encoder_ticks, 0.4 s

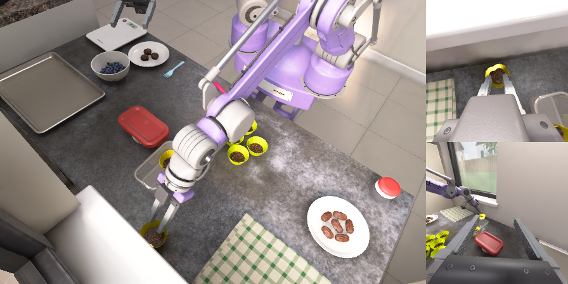R joints 45 3 132 90 80 89, 406 -290 1054, 81 58 -12, 57 -82 -6, 80. L joints -5 42 110 -1 50 0, 707 117 838, 52 -4 -85, -8 -100 0, 25. Torso joints 276. Camera 809 326 1480, -48 -34 -81, -65 76 7
2557,2086,3545,3071,2959,3058,80,1995,2527,3301,2035,2621,2053,25,276

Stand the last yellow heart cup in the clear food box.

2557,2086,3545,3071,2959,3058,80,1994,2584,3325,2034,2626,2054,25,276
